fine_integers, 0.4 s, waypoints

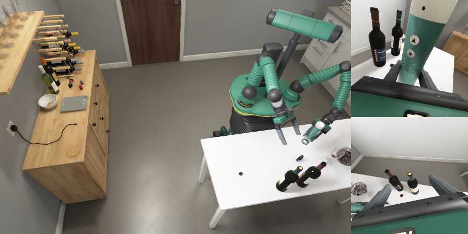R 566 -185 396, 69 31 -66, 41 -91 0, 110. L 456 111 164, 40 -82 -41, -90 -45 1, 47. Base. Camera 1121 -951 1413, -62 11 -78, 16 99 1
56585,-18469,39579,-26520,-5654,-12087,11000,45644,11085,16448,19131,-11793,12254,4704,0,0,0

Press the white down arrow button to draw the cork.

56568,-18514,39575,-26513,-5660,-12084,11000,54308,2272,25454,19576,-11263,12648,3707,1,22,0
